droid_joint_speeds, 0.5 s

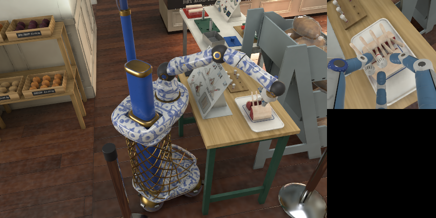R joints 69 55 -22 61 54 90 9, 314 -508 164, 57 33 -75, -11 -87 -47, 36, tips 0 -26 147, 22 13 146, -22 13 146. Torso joints 583. Base. Camera -966 -855 1182, 56 49 -66, 63 -78 -5

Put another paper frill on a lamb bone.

[0.03, -0.02, -0.01, -0.07, -0.02, 0.06, 0.03, 0.75, 0.000, 0.000, 0.000, 0.000, 0.000, 0.000, 0.000, 0.000, 0.000, 0.000, 0.000, 0.000, 0.000]
